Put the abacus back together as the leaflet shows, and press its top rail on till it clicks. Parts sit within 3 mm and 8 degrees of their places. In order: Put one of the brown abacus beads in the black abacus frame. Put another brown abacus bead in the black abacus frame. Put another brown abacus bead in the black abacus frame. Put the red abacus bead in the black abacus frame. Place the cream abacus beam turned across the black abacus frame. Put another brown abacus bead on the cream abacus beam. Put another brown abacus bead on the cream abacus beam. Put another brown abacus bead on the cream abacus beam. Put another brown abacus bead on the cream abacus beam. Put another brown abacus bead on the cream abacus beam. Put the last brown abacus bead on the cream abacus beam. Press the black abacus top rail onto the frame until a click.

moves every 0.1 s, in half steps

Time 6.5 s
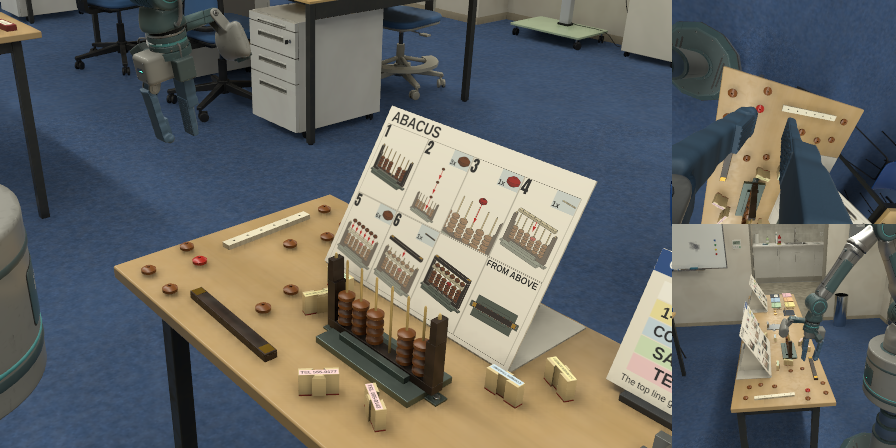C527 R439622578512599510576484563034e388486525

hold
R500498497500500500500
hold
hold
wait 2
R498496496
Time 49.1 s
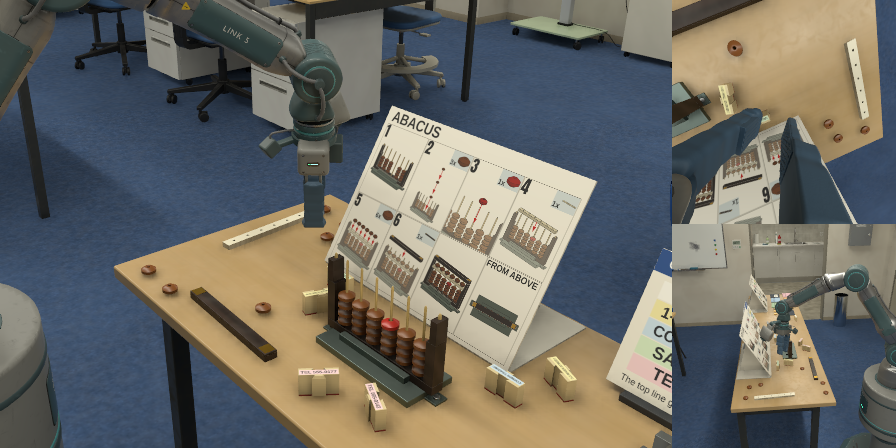C527 R493647551500599516497484599028e413540511

R453532585502462500500
R451532584502462500500
R451532582502464500500
R453532582502464500500
R452532584504464501500
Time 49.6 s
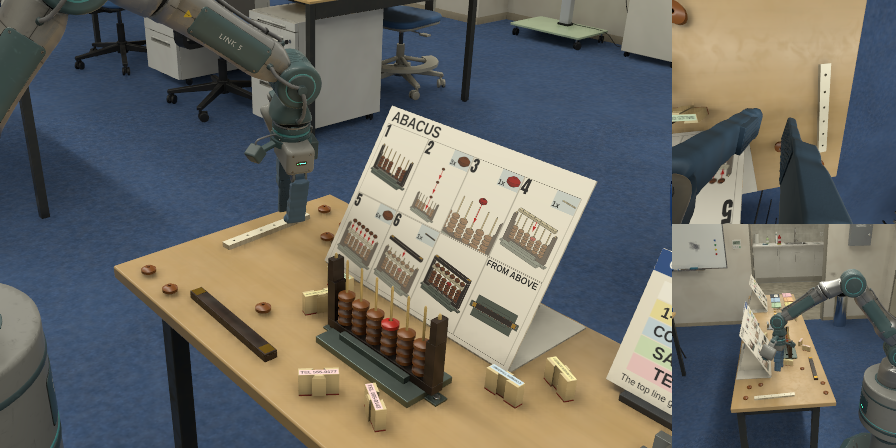C527 R481656574494599516463483591028e413544522

R452532584504464501500
R453532581502464501500
R455532580502464501500
R460526569502470501500
R471518550502478501500
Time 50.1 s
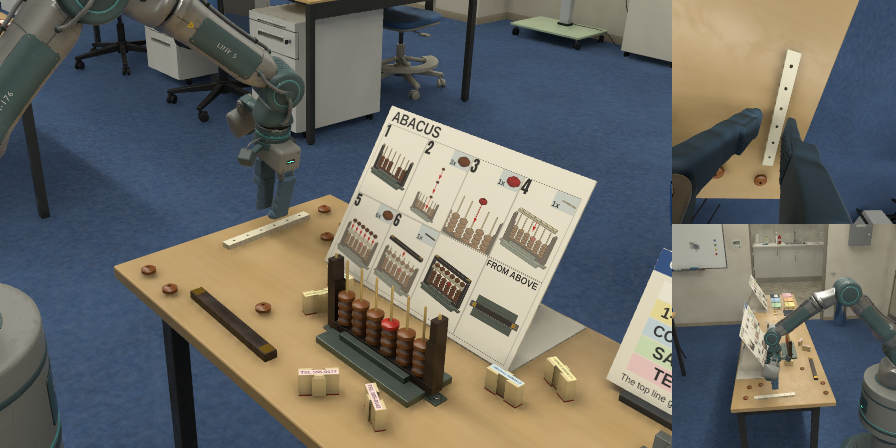C527 R470665595488598514437482575028e413550535

R483508527502486501500
R493502510
hold
hold
hold
hold
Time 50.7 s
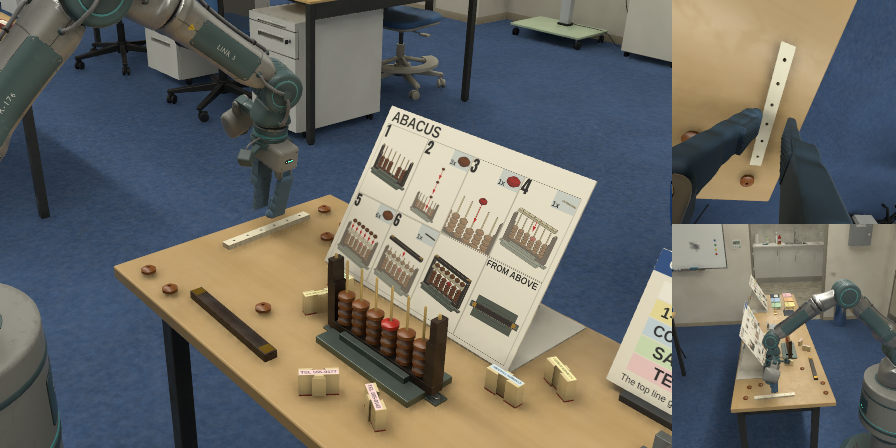C527 R468666597487598514434481572028e414552538

R501498496
hold
hold
hold
R500512497500500500496
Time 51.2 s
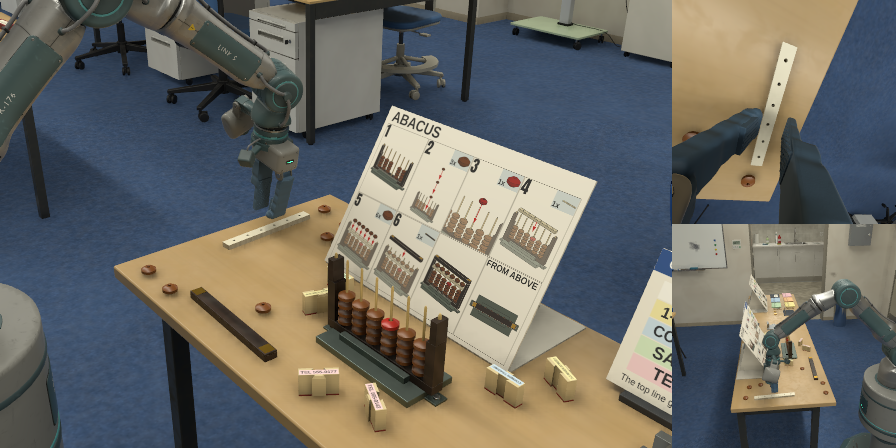C527 R468666597487598514434481572028e414552538

R500526497
R501540498
R501544498
R501536496
R501520496
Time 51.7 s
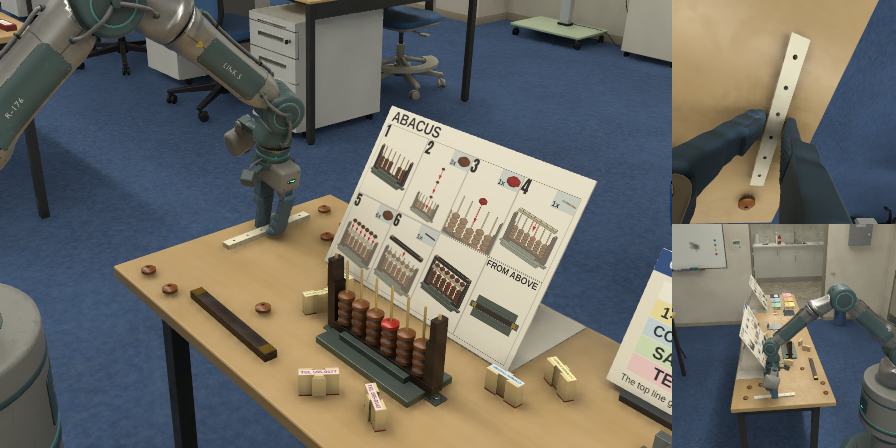C527 R469676597487598514434481572024e417556540

R500508497
hold
hold
R498500499500500500484
hold
hold
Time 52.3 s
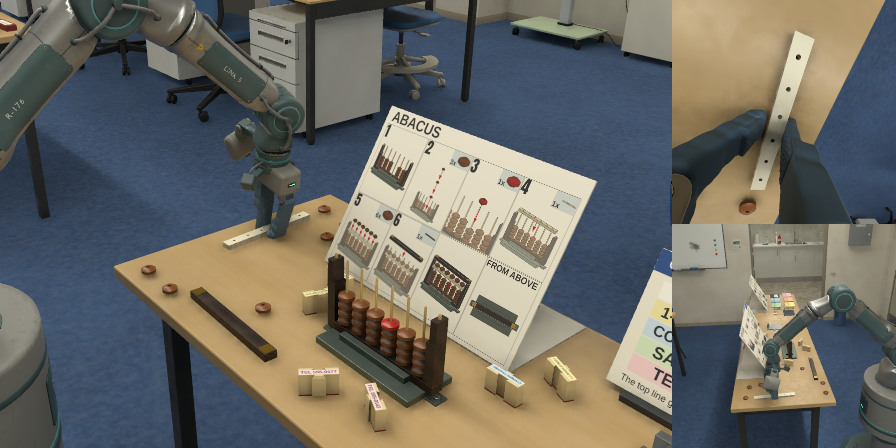C527 R469677596488598513434482573024e418557540

hold
hold
hold
R498496499
R498480496
R502458491500502500500
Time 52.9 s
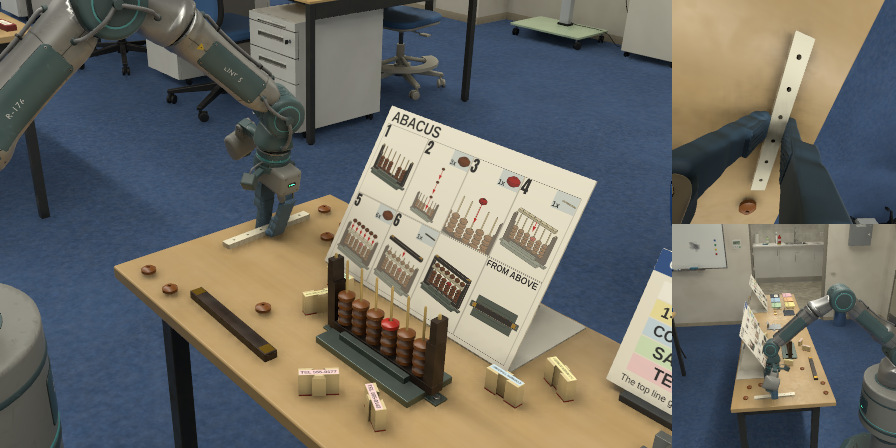C527 R469676596487598514434481572018e417556540

R511432473501512498500
R523414455502522501500
R528406441502526501500
R532408437499526502500
R530410437497526501500
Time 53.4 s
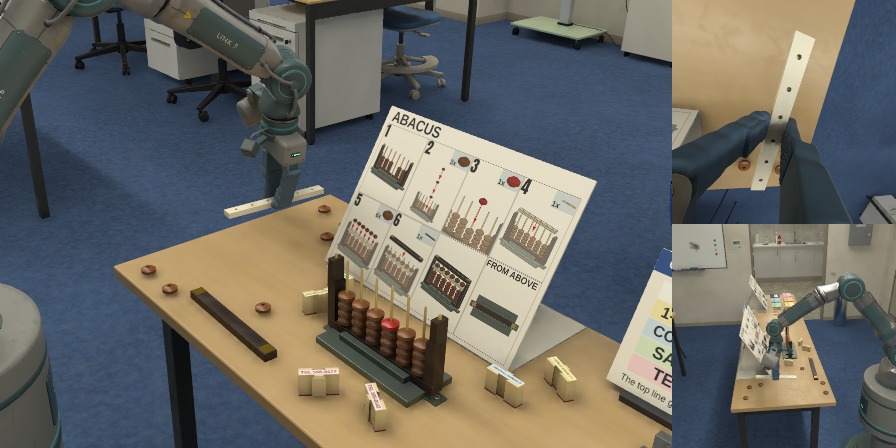C527 R475655584490598517448480583018e412545528

R533412436498524499500
R530424439500524500500
R528442442500528500500
R528468444498532499500
R532486441498536499500
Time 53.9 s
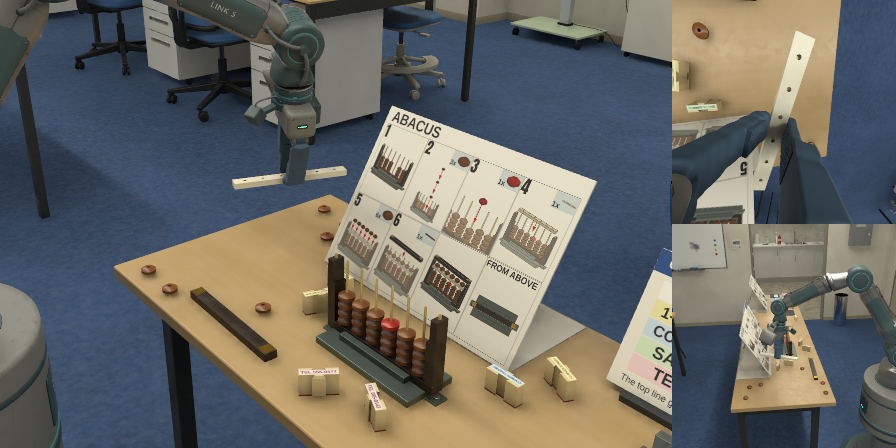C527 R484638568495598519472481594018e408539518

R537496426500536500500
R544496412500534500500
R546496407500536500500
R546498411498538500500
R543500414498538498500
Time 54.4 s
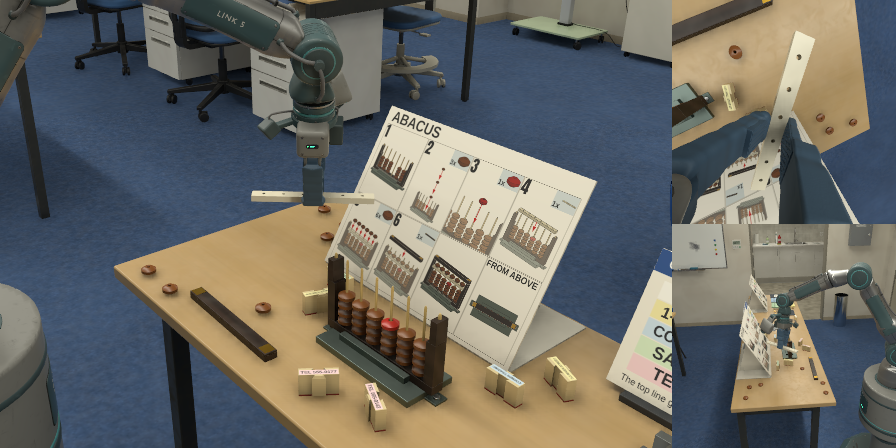C527 R496638546500598520506480598018e411538508

R543500414498538498500
R544498412498538498500
R544498413499538498500
R541500413499538498500
R543500413497538499500
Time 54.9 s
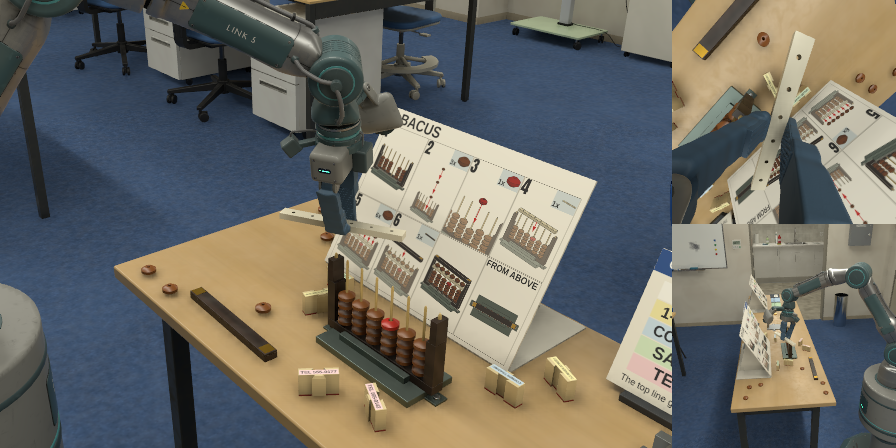C527 R508638522508598518540480590018e415540500

R542498412497538499500
R542498412499540498500
R541498413500540500500
R539498416499536498500
R531498432499530499500
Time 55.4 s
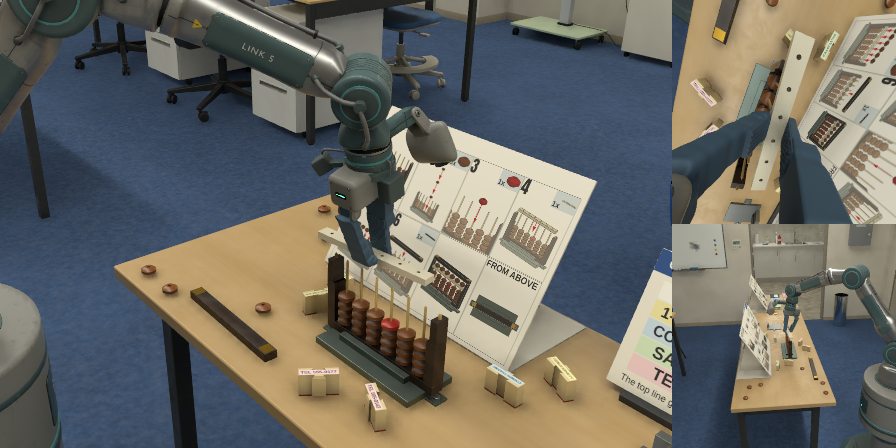C527 R520638498513598514569481569018e421544491

R521496452498522499500
R510498475
R502498494498502499500
hold
hold
